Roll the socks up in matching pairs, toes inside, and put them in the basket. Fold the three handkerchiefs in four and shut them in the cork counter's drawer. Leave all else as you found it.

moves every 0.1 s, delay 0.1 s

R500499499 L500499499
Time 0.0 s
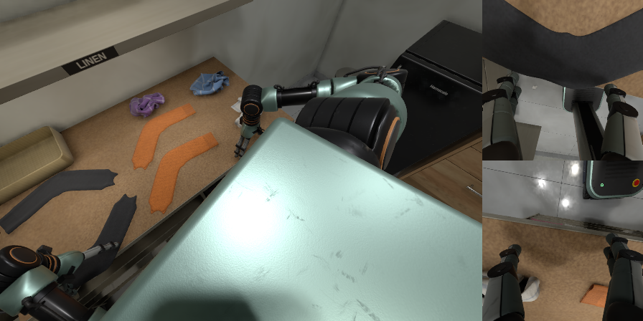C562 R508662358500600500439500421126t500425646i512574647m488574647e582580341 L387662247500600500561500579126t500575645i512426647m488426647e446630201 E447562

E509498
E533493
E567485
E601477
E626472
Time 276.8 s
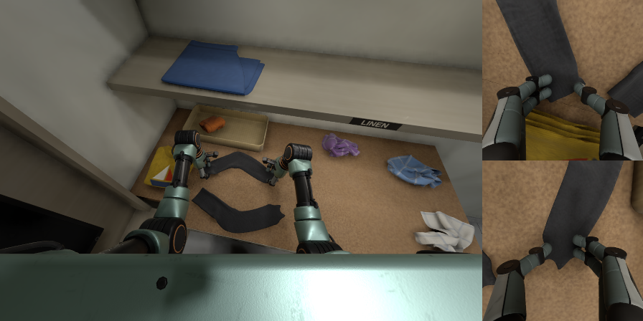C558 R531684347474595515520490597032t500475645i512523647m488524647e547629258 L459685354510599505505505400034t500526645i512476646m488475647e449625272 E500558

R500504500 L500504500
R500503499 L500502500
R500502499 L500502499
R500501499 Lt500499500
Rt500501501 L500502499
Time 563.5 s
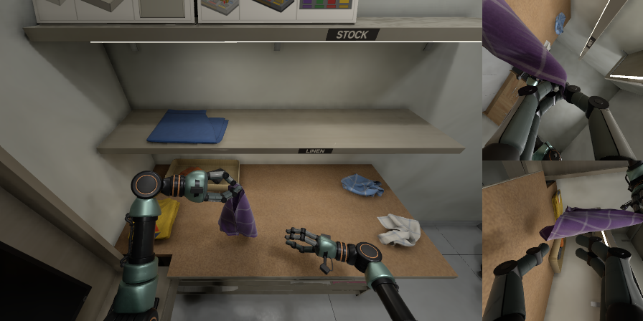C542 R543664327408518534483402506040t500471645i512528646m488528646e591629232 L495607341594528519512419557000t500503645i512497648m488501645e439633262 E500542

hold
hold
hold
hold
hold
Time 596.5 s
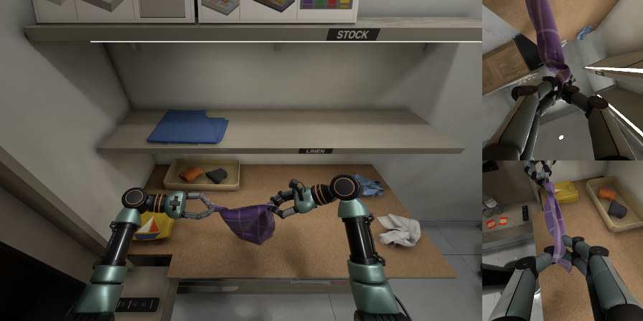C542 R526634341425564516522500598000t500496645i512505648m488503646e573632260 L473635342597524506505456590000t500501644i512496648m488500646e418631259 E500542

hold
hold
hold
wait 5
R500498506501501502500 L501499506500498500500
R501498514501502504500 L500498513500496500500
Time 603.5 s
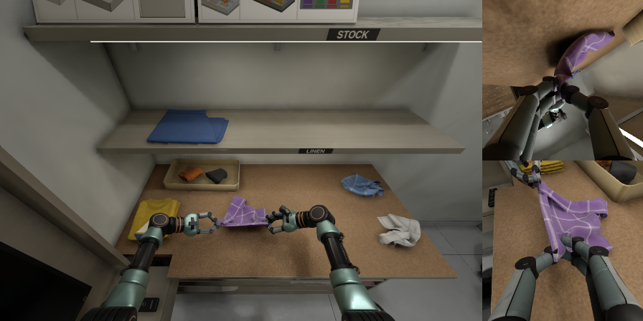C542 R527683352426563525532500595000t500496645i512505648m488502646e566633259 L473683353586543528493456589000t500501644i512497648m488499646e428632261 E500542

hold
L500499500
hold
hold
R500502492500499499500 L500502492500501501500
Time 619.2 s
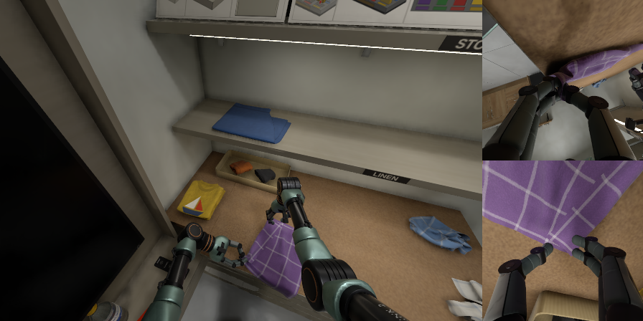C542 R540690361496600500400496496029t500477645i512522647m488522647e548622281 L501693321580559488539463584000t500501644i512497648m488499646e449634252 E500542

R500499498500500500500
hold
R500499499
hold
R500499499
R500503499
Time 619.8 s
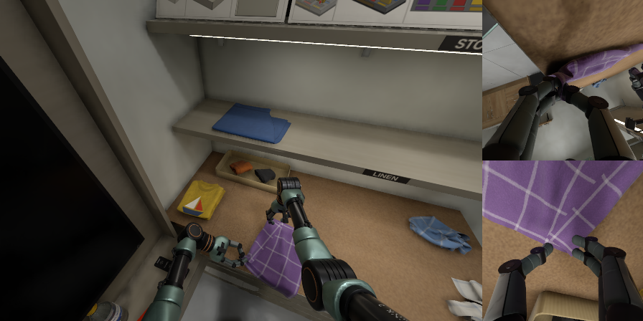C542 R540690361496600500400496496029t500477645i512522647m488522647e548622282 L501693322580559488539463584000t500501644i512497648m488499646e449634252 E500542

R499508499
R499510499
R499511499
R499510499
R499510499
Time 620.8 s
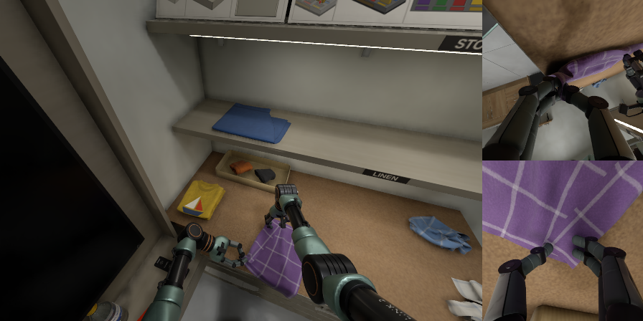C542 R540700361496600500400496496029t500477645i512522647m488522647e548620284 L501693322580559489539463584000t500501644i512497648m488499646e449634252 E500542

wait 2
R500501499
hold
R500501499
R500501499
R500501499
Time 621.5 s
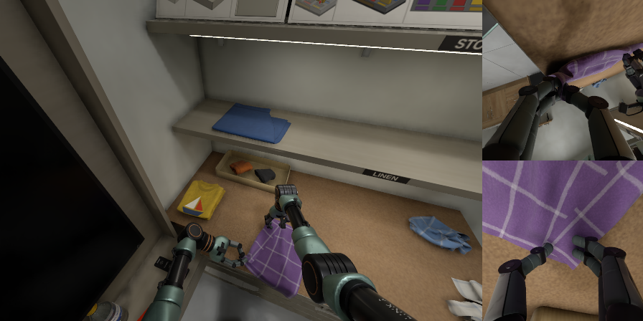C542 R540701361496600500400496496029t500477645i512522647m488522647e548620285 L501693322580559488539463584000t500501644i512497648m488499646e449634252 E500542

R500500499
hold
hold
Rt500504500i500495500m500495500
hold
Rt500504500i500495500m500495500
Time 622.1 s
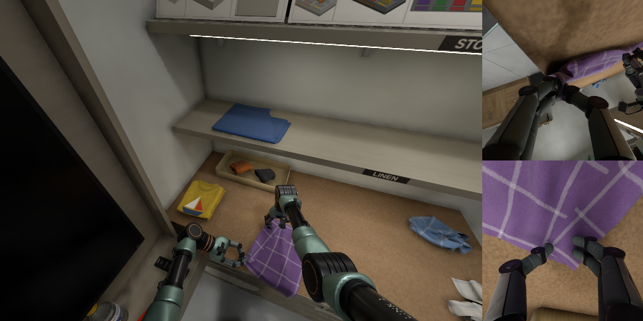C542 R540701361496600500400496496025t500478645i512520647m488520647e548619285 L501693322580559489539463584000t500501644i512497648m488499646e449634252 E500542

Rt500504500i500495500m500495500
Rt500504500i500495500m500495500
Rt500504500i500495500m500495500
Rt500504500i500495500m500495500
Rt500504500i500495500m500495500
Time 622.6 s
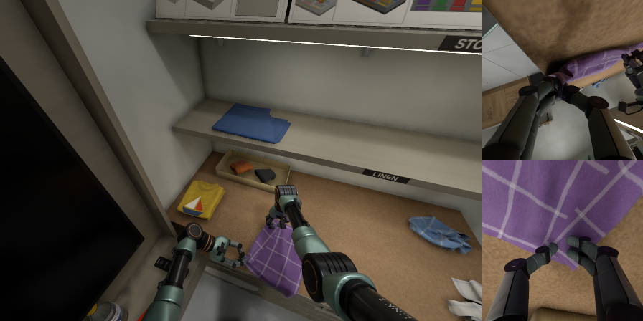C542 R540701361496600500400496496012t500484645i512513647m488513647e548619285 L501693322580559488539463584000t500501644i512497648m488499646e449634252 E500542

Rt500504500i500495500m500495500
Rt500504500i500495500m500495500
Rt500504500i500495500m500495500
Rt500504500i500495500m500495500
Rt500504500i500495500m500494500
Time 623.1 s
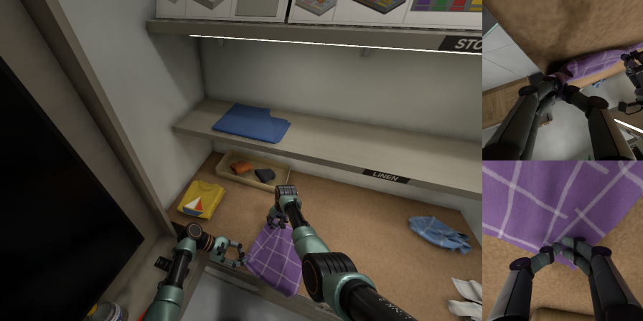C542 R540701361496600500400496496000t500490645i512506647m488506647e548619285 L501693322580559488539463584000t500501644i512497648m488499646e449634252 E500542

R500499499t500504501i500495500m500495500
Rt500504500
Rt500506499
Rt500508497i500493497m500493497
Rt500516491i500486493m500486493
Rt500524485i500479488m500479488
Rt500525484i500479488m500479488
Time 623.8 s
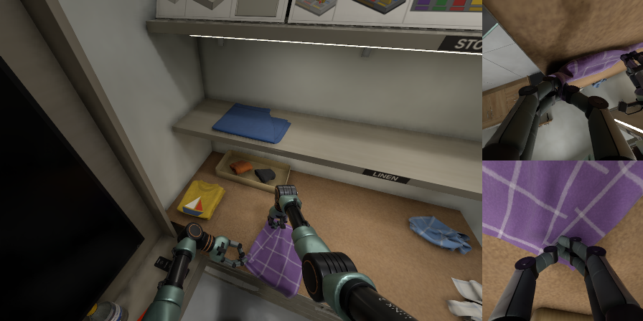C542 R540701361496600500400496496000t500497644i512500646m488500646e548619285 L501693322580559488539463584000t500501644i512497648m488499646e449634252 E500542

Rt500523486
Rt500522486i500481489m500481489
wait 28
Rt500521487i500482490m500482490
Rt500510492i500493494m500493494
Rt500492499i500511500m500511500
R500498499t500481501i500519500m500519500
Rt500481503i500516501m500516501
Rt500486502i500515501m500515501
hold
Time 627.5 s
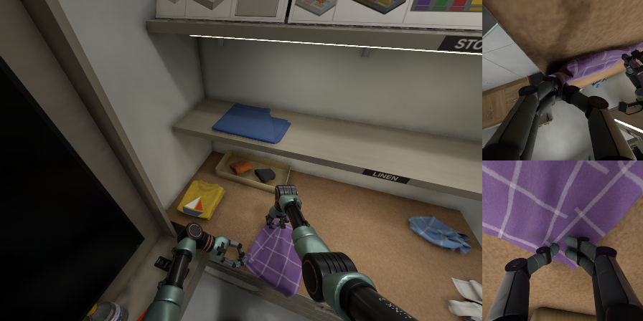C542 R540701361496600500400496496018t500480645i512515646m488515646e548619285 L501693322580559489539463584000t500501644i512497648m488499646e449634252 E500542

hold
hold
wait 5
R500498499
hold
hold
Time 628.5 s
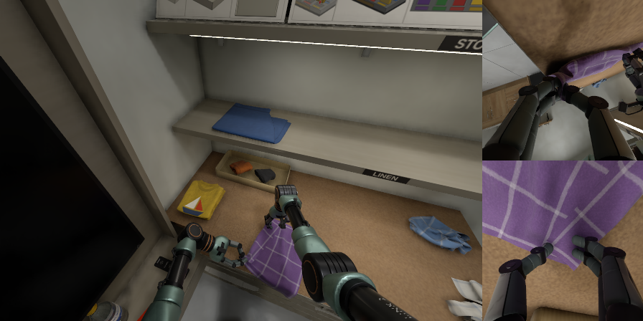C542 R540701361496600500400496496028t500477645i512522647m488522647e548619285 L501693322580559488539463584000t500501644i512497648m488499646e449634252 E500542

R500498498
hold
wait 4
R500499499
R500500499
R500501499
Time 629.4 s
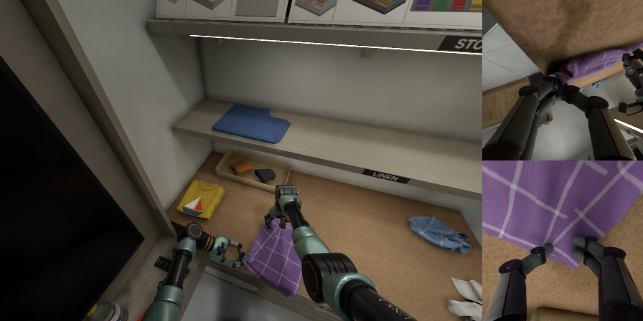C542 R540701361496600500400496496028t500477645i512522647m488522647e548619285 L501693322580559488539463584000t500501644i512497648m488499646e449634252 E500542

R500501499
R500501499
R500501499
hold
hold
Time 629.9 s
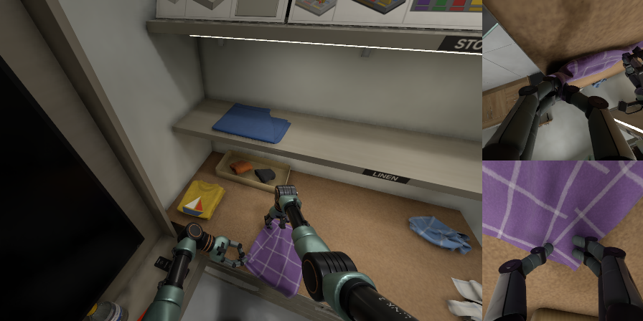C542 R540702361497600500400497496028t500477645i512522647m488522647e548619286 L501693322580559489539463584000t500501644i512497648m488499646e449634253 E500542

hold
Rt500504500i500495500m500495500
hold
Rt500504500i500495500m500495500
Rt500504500i500495500m500495500
Rt500504500i500495500m500495500
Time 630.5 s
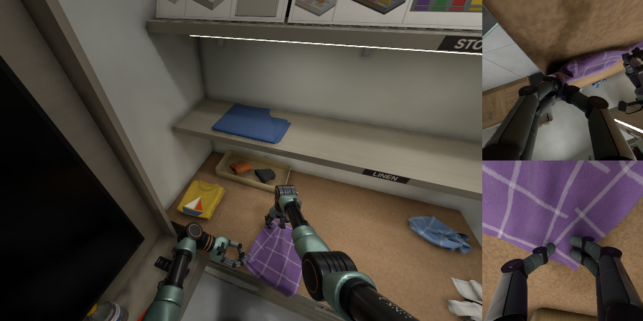C542 R540702361497600500400497496020t500481645i512517647m488517647e548619286 L501693322580559489539463584000t500501644i512497648m488499646e449634253 E500542

Rt500504500i500495500m500495500
Rt500504500i500495500m500495500
Rt500504500i500495500m500495500
Rt500504500i500495500m500494500
Rt500504500i500495500m500494500
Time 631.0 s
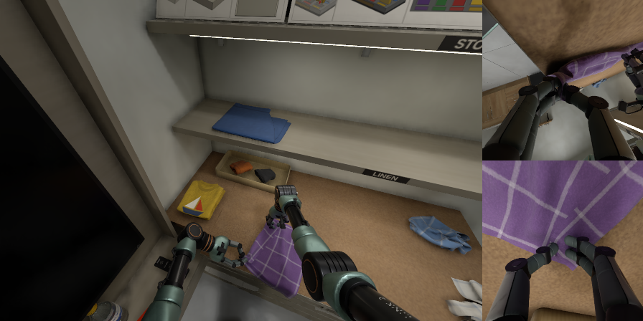C542 R540702361497600500400497496006t500486645i512509647m488510647e548619286 L501693322580559489539463584000t500501644i512497648m488499646e449634253 E500542

Rt500504500i500495500m500494500
Rt500504500i500494499m500494499
Rt500505500i500494499m500494499
Rt500505500i500495500
Rt500505500m500497500
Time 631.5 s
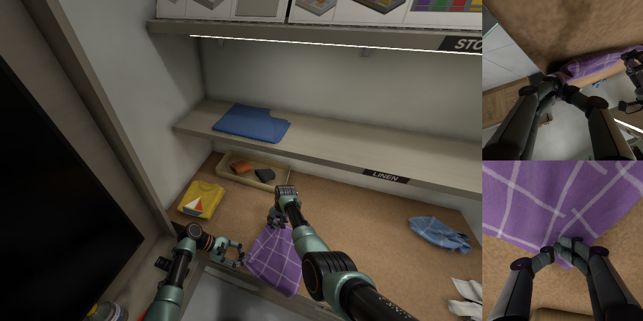C542 R540701361497600500400497496000t500491646i512503646m488503647e548619286 L501693322580559489539463584000t500501644i512497648m488499646e449634253 E500542

Rt500505500
Rt500506500
R500501498t500506497i500495498m500495498
Rt500515492i500488494m500487494
Rt500523486i500482490m500480489
Rt500524485i500481489m500480489
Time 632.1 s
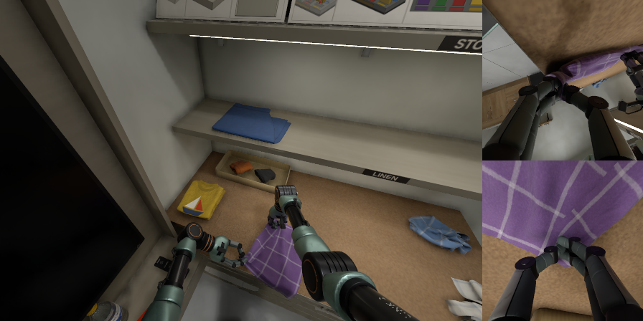C542 R540702361497600500400496496000t500497645i512499646m488500646e548619286 L501693322580559488539463584000t500501644i512497648m488499646e449634253 E500542

Rt500522486
hold
Rm500483490
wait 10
R500496499
R500493499
R500492499
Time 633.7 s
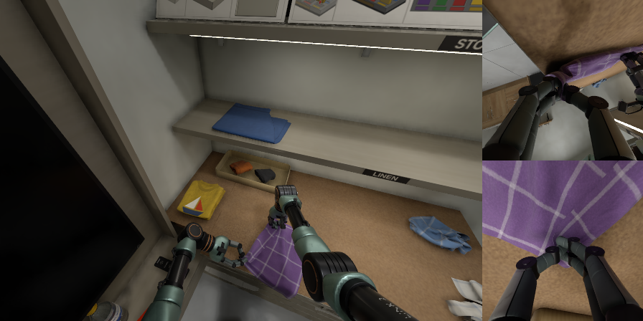C542 R540701361497600500400497496000t500499644i512498646m488498646e548619285 L501693322580559488539463584000t500501644i512497648m488499646e449634252 E500542

R500491499
R500491499t500520487
R499492499
R499495499
R500497499
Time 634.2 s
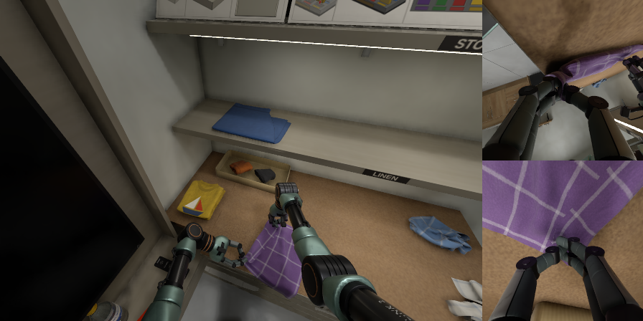C542 R540697361496600500400496496000t500499644i512498646m488498645e548620284 L501693322580559489539463584000t500501644i512497648m488499646e449634252 E500542

Rt500496502i500506501m500506501
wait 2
Rt500497501m500504501
Rt500497500m500502500
Rm500503500
Rm500502500
Rt500498501i500501500
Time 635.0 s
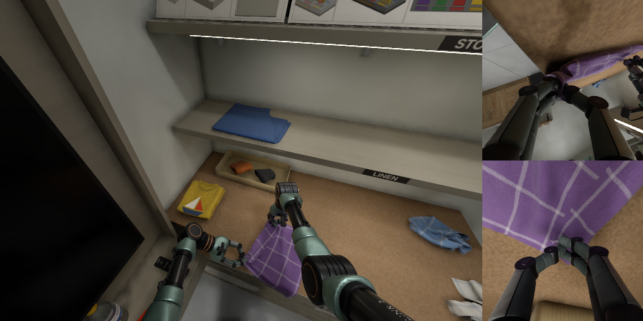C542 R540697361496600500400496496000t500497644i512503646m488502645e548620284 L501693322580559489539463584000t500501644i512497648m488499646e449634252 E500542

Rt500499500i500501500m500501501
R500499498501498500500t500497500i500502500m500503501
R499499497501493500500t500487502i500512502m500513502
R498500495500489499500t500478502i500524502m500525502
R497499496500487499500t500476501i500527501m500528501
R497499496500487500500t500479500i500520500m500520500
R497499496500487500500t500488500
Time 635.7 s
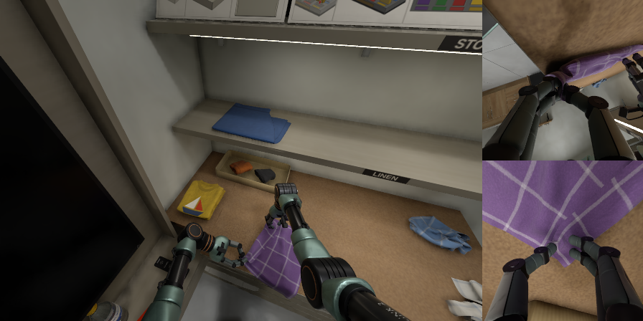C542 R539697360497600500402497483026t500479645i512522648m488522647e547621283 L501693322580559489539463584000t500501644i512497648m488499646e449634252 E500542

R498500496500487499500i500504499
R498500496500488499500
R498500495500488500500m500500499
R498499495501487500500m500499500
R498500495501487500500t500501500
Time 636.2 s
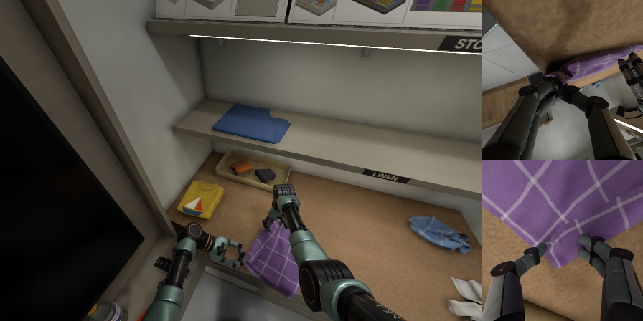C542 R538698358498600499408498460048t500467645i512532647m488532647e546622281 L501693322580559488539463584000t500501644i512497648m488499646e449634252 E500542

R498500496500487499500i500499500m500499500
R498500496500489499500
R499501498
R500503498
R500503499
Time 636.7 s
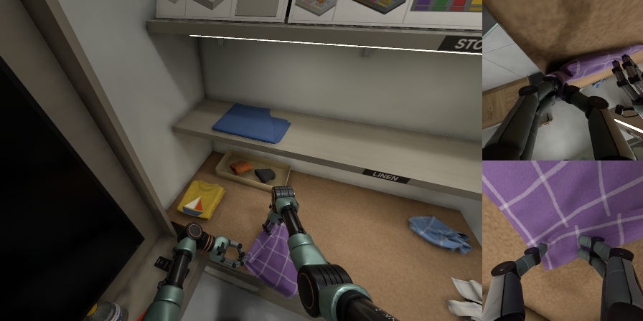C542 R537698357499600499418499443047t500468645i512531646m488531647e545623280 L501693322580559488539463584000t500501644i512497648m488499646e449634253 E500542

R500503499
R500502499
R500503499
R500503499
R500503499
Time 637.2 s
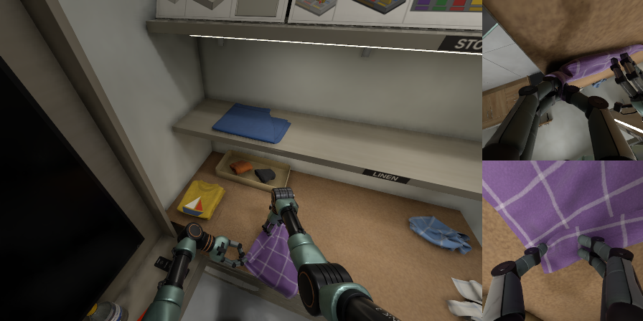C542 R537701357499600499417499444047t500468645i512531646m488531647e545622280 L501693322580559489539463584000t500501644i512497648m488499646e449634253 E500542

R500503499
R500502499
R500502499
Rt500500501
hold
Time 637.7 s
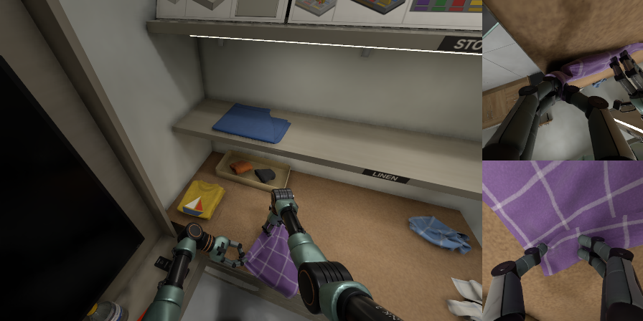C542 R537702357499600499417499444046t500468645i512531646m488531646e546622281 L501693322580559489539463584000t500501644i512497648m488499646e449634253 E500542

hold
R499502498t500505500i500495500m500495500
R498502497
R497502497t500505500m500495500
R497502496t500505500i500495500m500495500
Rt500505500i500495500m500495500
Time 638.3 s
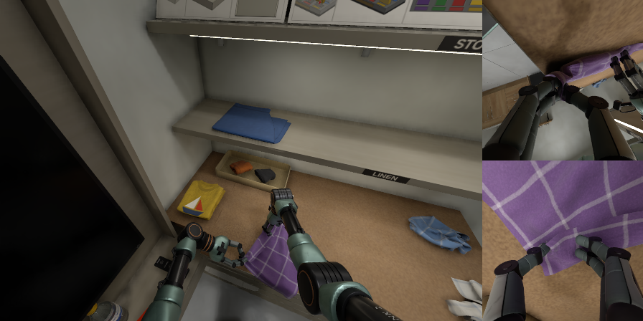C542 R537702357499600500417499444038t500471646i512527646m488526646e545622281 L501693322580559489539463584000t500501644i512497648m488499646e449634253 E500542

R497502496t500505500i500495500m500495500
R497502496t500505500i500495500m500495500
R497502495t500505500i500495500m500495500
Rt500506500i500495500m500495500
R498502496t500506500i500495500m500495500
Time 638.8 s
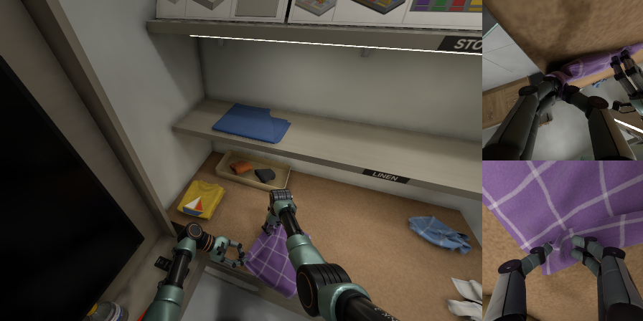C542 R535702357499600500417500444027t500476646i512521647m488519647e544622280 L501693322580559489539463584000t500501644i512497648m488499646e449634253 E500542

R498502495t500506500i500495500m500495500
R497502495t500500499i500495500m500495500
R497502495i500495500m500495500
R497502495t500499500i500495500m500495500
Ri500495500m500495500
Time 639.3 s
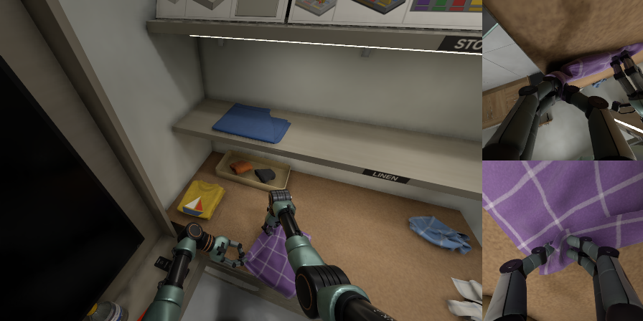C542 R534702356499600500417499444018t500478645i512514646m488512647e544623279 L501693322580559489539463584000t500501644i512497648m488499646e449634253 E500542

R498502496t500499500i500495500m500495500
R498502496i500495500m500495500
R498502496i500495500m500495500
Ri500495500m500495500
Ri500495500m500494500
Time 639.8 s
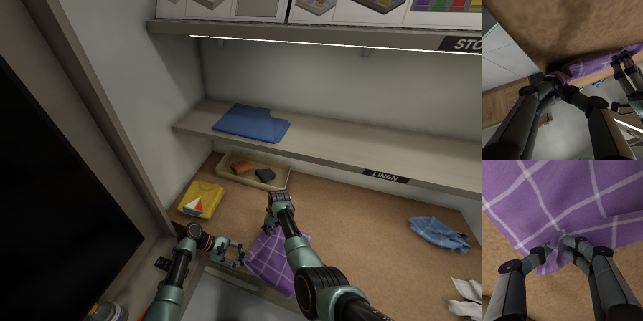C542 R533702355499600500417499444013t500476645i512507647m488505647e543623279 L501693322580559489539463584000t500501644i512497648m488499646e449634253 E500542

Ri500494500
R501502498i500494500
Rt500506499i500496498m500496498
Rt500516495i500489494m500489494
Rt500524490i500483490m500483490
R501500498t500522490i500483491m500483491
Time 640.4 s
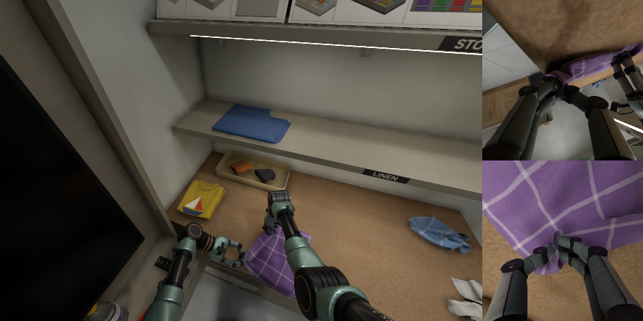C542 R533702355499600499417499444000t500483644i512500645m488498645e543623279 L501693322580559489539463584000t500501644i512497648m488499646e449634253 E500542

R500499498
hold
Rt500519491
Ri500485492
R501498499m500484490
hold
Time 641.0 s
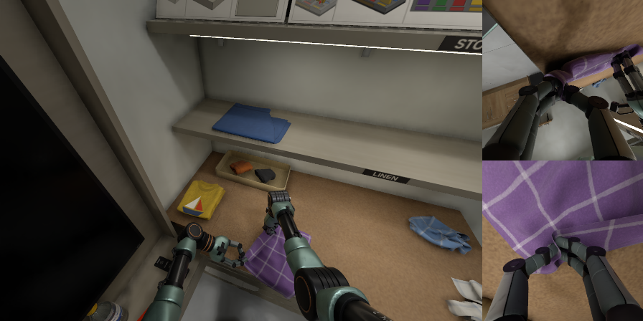C542 R533702354499600499417499444000t500485643i512498644m488497645e543623278 L501693322580559489539463584000t500501644i512497648m488499646e449634253 E500542

hold
R500498500
hold
hold
hold
R501493496499502502500 L498495499500499500500
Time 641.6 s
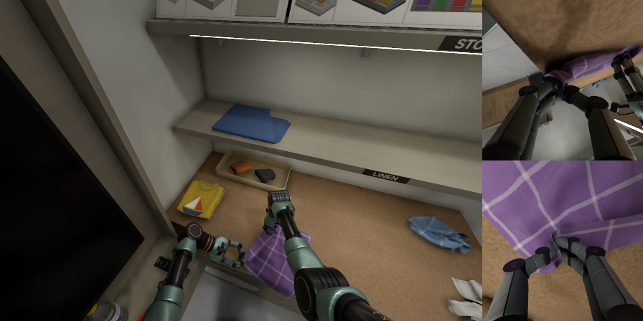C542 R533702354499600499417499444000t500485643i512498644m488497645e543623278 L501693322580559489539463584000t500501644i512497648m488499646e449634253 E500542

R502488492498504503500 L496491499500498500500
R503486490498505504500 L495489499500498500500
R503486490498505504500 L495488500500498500500
R503485491498505504500 L495488500500498500500
R502486491498505504500 L495489500500498500500
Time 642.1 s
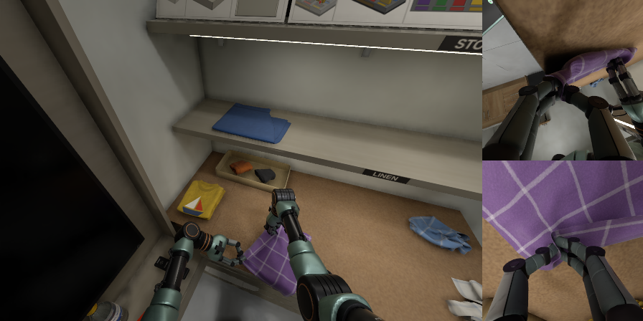C542 R534696351494600497414493449000t500485643i512497644m488497645e544626275 L499690322581559491537463585000t500501644i512497648m488499646e448635250 E500542

R502486491498505504500 L494489500500498500500
R502486490498505504500 L494489501500498500500
R502485490497505504500 L495489500500498500500
R503485491497505504500 L495489500500498500500
R503486491498505504500 L495489500500497500500
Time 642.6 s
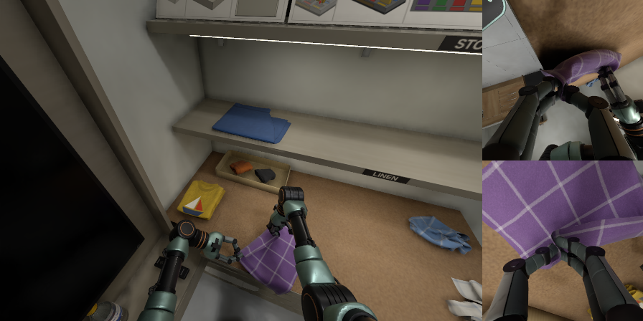C542 R535688347485599494410484459000t500485643i512497644m488497645e548628270 L496684323581559494533463587000t500501644i512497648m488499646e446635247 E500542

R502486490498505504500 L495489500500497500500
R500485486498506505500 L494488499500497500500
R499484483498507506500 L493487498500497500500
R498484481499507507500 L492487497500497500500
R498484481499507507500 L492487497500497500500
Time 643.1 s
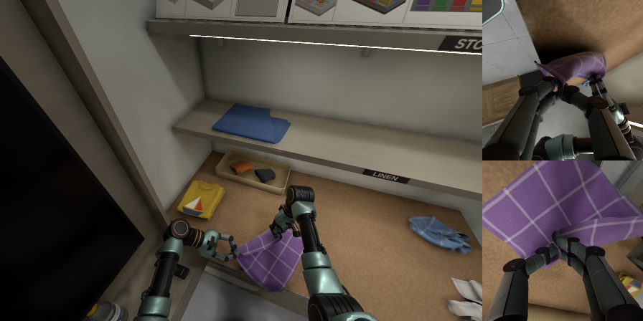C542 R535682341477597493408476468000t500485643i512497644m488497645e550631265 L493678323581559498529463589000t500501644i512497648m488499646e445636245 E500542

R498485481498508508500 L492486497500497500500
R498485481498508508500 L493486497500496500500
R498485481499507507500 L493487497500496500500
R498484481499507507500 L492487498500497500500
R498484481498507507500 L492487497500497500500
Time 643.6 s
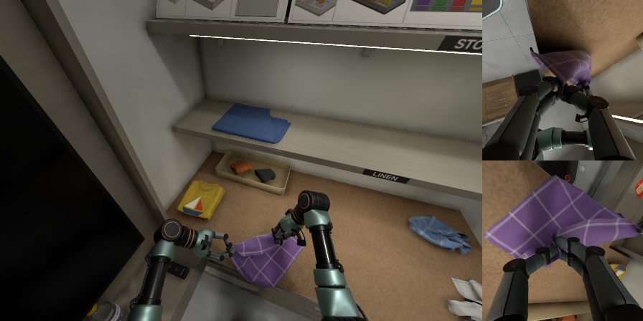C542 R534673330462593495409462483000t500485643i512497644m488497645e556635254 L488671322581559503523464590000t500501644i512497648m488499646e440636240 E500542

R498485481498507507500 L492487497500497500500
R498485481498507507500 L492487497500496500500
R498484481499507508500 L492486497500496500500
R498485481499507508500m500485491 L493487497500497500500
R498486482499507507500 L493487498501497500500
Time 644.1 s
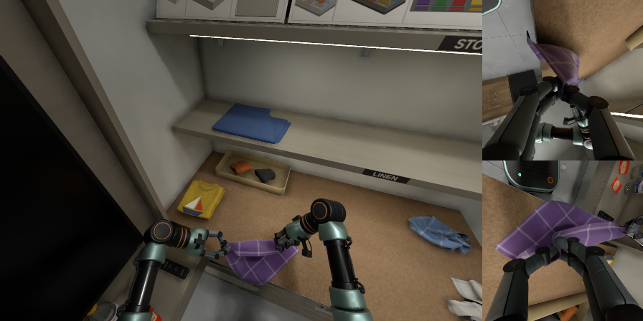C542 R532665321450587499413450495000t500485643i512497644m488496645e563636244 L484665321580559508517464592000t500501644i512497648m488499646e436636237 E500542

R499491488499505504500 L495491498
hold
hold
hold
R500499500
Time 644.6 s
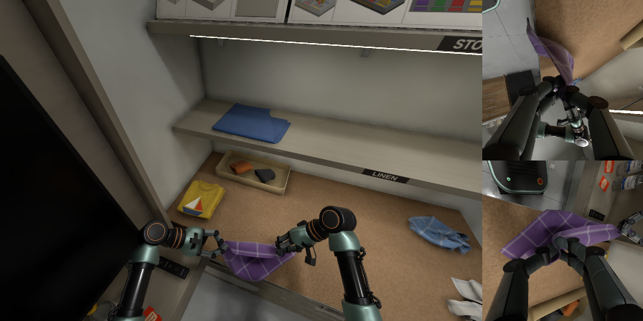C542 R532662318446584501416446501000t500485643i512497644m488496645e565636241 L483662321580559510515463592000t500501644i512497648m488499646e434636236 E500542

hold
B502501493
L500499499 B506504477
B510507459
B513509448
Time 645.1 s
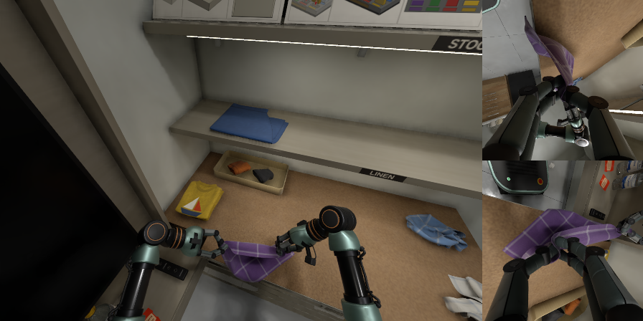C542 R532662318446584501416446501000t500485643i512497644m488496645e565636242 L483662321580559510515463592000t500501644i512497648m488499646e434636236 E500542

B513509448
B511508458
B506504476
hold
hold
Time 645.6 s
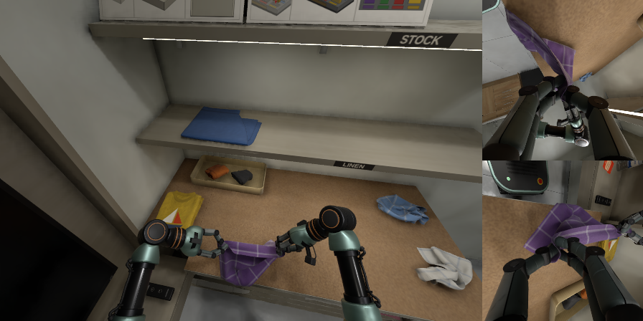C542 R532662317446584501416446501000t500485643i512497644m488496645e566636240 L483662320580559510515463592000t500501644i512497648m488499646e435636235 E500542

hold
hold
hold
hold
hold
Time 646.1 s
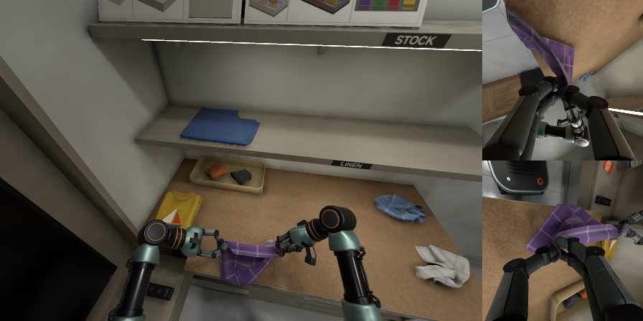C542 R532662318446584501416446501000t500485643i512497644m488496645e565636241 L483662321580559510515463592000t500501644i512497648m488499646e434636236 E500542

hold
hold
R500499499
hold
R500497496500501501500 L499497497501501500500
